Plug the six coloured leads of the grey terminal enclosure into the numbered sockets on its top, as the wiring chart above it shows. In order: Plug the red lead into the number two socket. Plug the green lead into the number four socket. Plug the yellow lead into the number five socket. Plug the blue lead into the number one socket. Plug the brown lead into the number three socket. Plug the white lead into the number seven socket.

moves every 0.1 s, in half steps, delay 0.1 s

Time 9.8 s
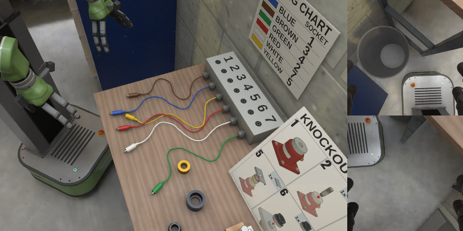C556 R409677373514599505588490454126t518426647i518574647m482574647r482426647e338645402 L447676457530594484451501413126t518574647i518426647m482426647r482574647e368655498

hold
B500500505
B501499518
B501497535
B502495552
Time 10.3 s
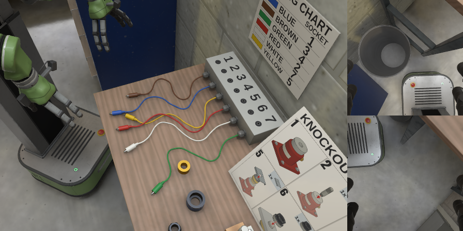C556 R413677375514599505590490458126t518426647i518574647m482574647r482426647e340645401 L446676461531594485456501410126t518574647i518426647m482426647r482574647e366655498

B502495563
B503495568
B503495568
B503495562
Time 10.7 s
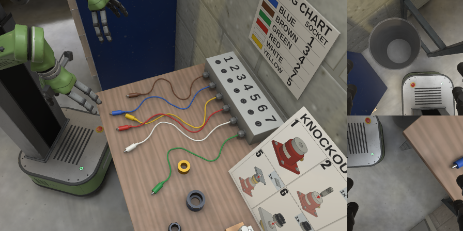C556 R426677385513599508597490476126t518426647i518574647m482574647r482426647e349645397 L443676475533594492473501404126t518574647i518426647m482426647r482574647e356655497

B502496552
B501497536
B501498519
hold
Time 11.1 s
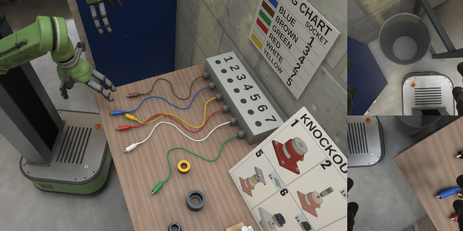C556 R433677393511599509599490487126t518426647i518574647m482574647r482426647e356645396 L439676484534594495485501401126t518574647i518426647m482426647r482574647e351655496

hold
R513498500498492501500t500501500i500499500m500499500r500501500 L500500500 B500500500
R530494500497484500500t500507500i500494500m500494500r500506500
R558488496494474499500t500512500i500488500m500488500r500512500
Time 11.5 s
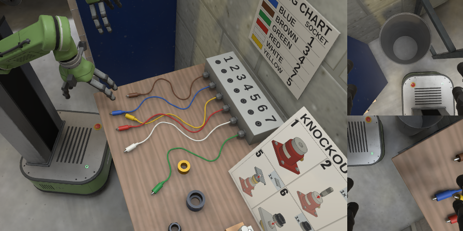C556 R436676393511599509599490493126t518429647i518571647m482571647r482429647e359644395 L439676484534594495485501401126t518574647i518426647m482426647r482574647e351655496

R581484488491466502500t500511500i500489500m500489500r500511500
R591478477491462502500t500508499i500490499m500490499r500510499
R587472468491460502500t500506500i500489500m500489500r500511500
R579468454491460502500t500505500i500489500m500489500r500511500
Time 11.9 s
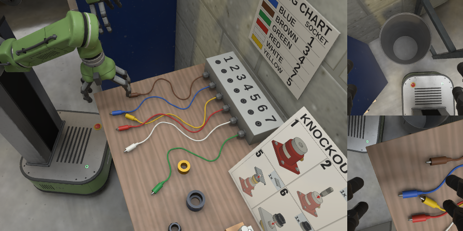C556 R453672389507600506598492520098t518442647i518556647m482556647r482444647e378638393 L439677484534594495485501401126t518574647i518426647m482426647r482574647e351655496

R568466445491460502500t500506500i500488500m500488500r500512500e581466483
R554466438493460501500t500507500i500489500m500489500r500511500e568474480
R541466435493460501500t500508500i500489500m500489500r500511500e555474480 Le500500500
R527472444494462499500t500508500i500488500m500488500r500512500e537474482 Le500504500
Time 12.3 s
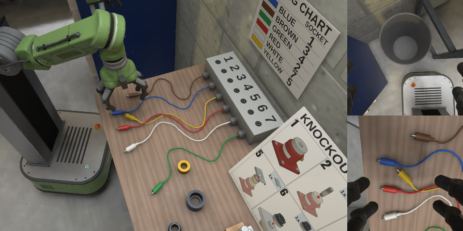C556 R465665376504600502588496547076t518450647i518543647m482543647r482457647e393631389 L439676484534594495485501401126t518574647i518426647m482426647r482574647e351654496

R516478455496460501500t500509500i500488500m500488500r500512500e526482485
R507484469496460501500t500509500i500488500m500488500r500512500
R503490480497458500500t500509500i500488500m500488500r500512500
R500494490496446498500t500512500i500488500m500488500r500512500e503498498
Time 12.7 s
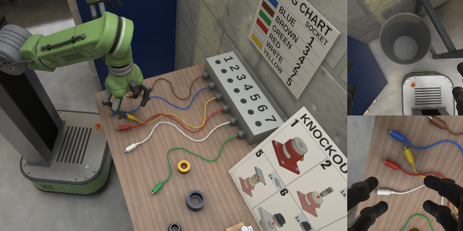C556 R468662369503600501571498571050t518462647i518528647m482528647r482472647e397627387 L439677484534594495485501401126t518574647i518426647m482426647r482574647e351655496

R499498498496430498500t500512500i500494500m500494500r500506500e500504500
R497498502497412500500t500512500i500495500m500495500r500505500e500504500
R497498502497398500500t500503499i500497499m500497499r500503499
R498498501497390500500t500506498i500487496m500487496r500513496e500500500
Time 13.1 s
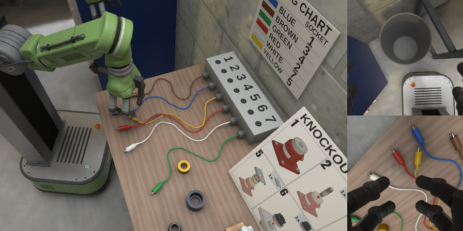C556 R468662369503600501528499596030t518475647i518521647m482521647r482479647e397628387 L439677484534594496485501401126t518574647i518426647m482426647r482574647e351655496

R498498501497386500500t500503500i500499500m500499500r500501500e502502499
R497500500497388500500t500503501e502504499
R499498498496388498500t500503501e500500500
R498498501496388498500
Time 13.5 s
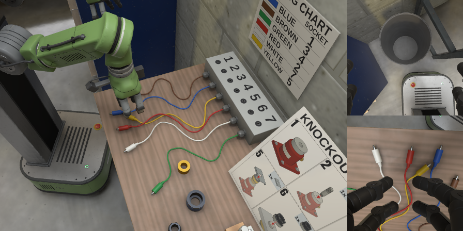C556 R468662368503600501441501581024t518479647i518518646m482518646r482482646e397628386 L439677484534594496485501401126t518574647i518426647m482426647r482574647e351656496

R498498501496388498500e498496501
R496500501496388501500i500501500m500501500r500499500e500504500 Le496494501
R497500500496388501500e503506500
R498498501497386500500e500502500
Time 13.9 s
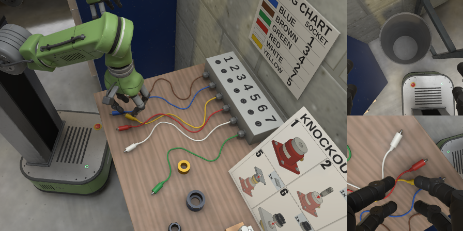C556 R468662369503600500403502524023t518480647i518519647m482519647r482481647e397627387 L439677484534594495485501401126t518574647i518426647m482426647r482574647e351655496

R498500501497386500500e500502500
R498498501496388498500e500502500
R497498500496388498500e500502500
R497498500497388500500
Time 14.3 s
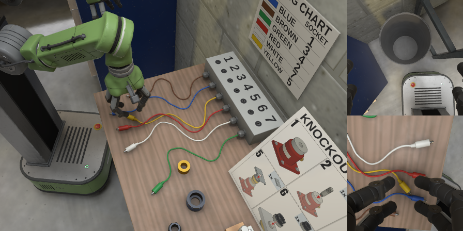C556 R468662369503600500422502438023t518480647i518520647m482520647r482480647e397628387 L439677484534594495485501401126t518574647i518426647m482426647r482574647e351655496

R497498500497390500500e497490500
R498498501497400500500e498496501
R498498501497412500500
R498498501499432498500
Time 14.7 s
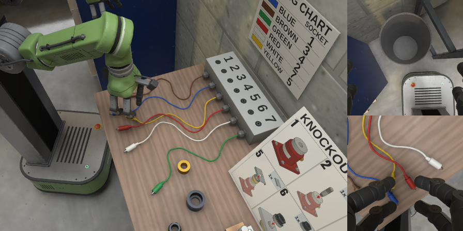C556 R468662369503600500482501402023t518480647i518520647m482520647r482480647e396626387 L439677484534594496485501401126t518574647i518426647m482426647r482574647e351655496

R498502501499452498500
R498500501500476500500
R497500500500492500500
hold
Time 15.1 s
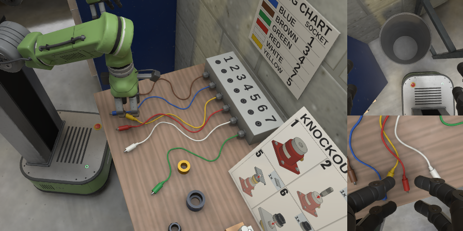C556 R468662369503600501505500400023t518480647i518520647m482520647r482480647e396625387 L439677484534594495485501401126t518574647i518426647m482426647r482574647e351655496

hold
R498498501
hold
R498502501 L498504501
R498516501e503520500 L498516501e500516500
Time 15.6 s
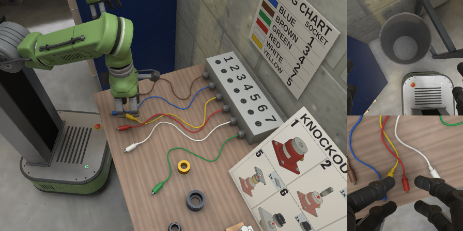C556 R468663369503600500504500400023t518480647i518520647m482520647r482480647e396626387 L439677484534594495485501401126t518574647i518426647m482426647r482574647e351655496

R498534501e503538500 L497534500e500534500
R497548500e500550500 L497546500e498546501
R497550500e500550500 L498552501e497548500
R497548500e500550500 L498550501e499548498
